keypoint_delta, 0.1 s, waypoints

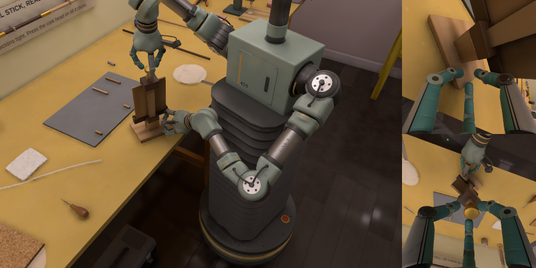R -170 593 889, -8 99 12, -69 3 -72, 38, tips 0 -27 146, 23 14 147, -23 13 146. L -134 882 926, -62 57 54, -43 -82 38, 24, tips 0 20 147, 17 -10 147, -17 -10 147. Base. Camera 921, 0 71 70, 100 0 0

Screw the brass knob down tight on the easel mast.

R499500500493499500509501499t500500500i500500500m500500500 L500502500498497502502505499t500499500i501496501m499497501 B500499500
